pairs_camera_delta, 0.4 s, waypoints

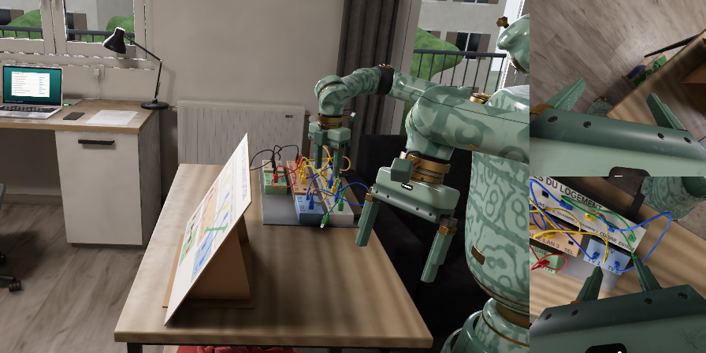R 172 -24 1275, -1 92 39, 65 30 -70, 56. L 193 117 688, -25 95 19, -62 -31 73, 110. Base. Camera 582, 6 -93 -36

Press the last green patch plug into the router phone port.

R: position x=+1 y=+33 z=-27 rotation rx=-11.7 ry=-20.6 rz=+3.5 | L: position x=+0 y=+0 z=+0 | base forward=+0 left=+0 turn_left=+0.0
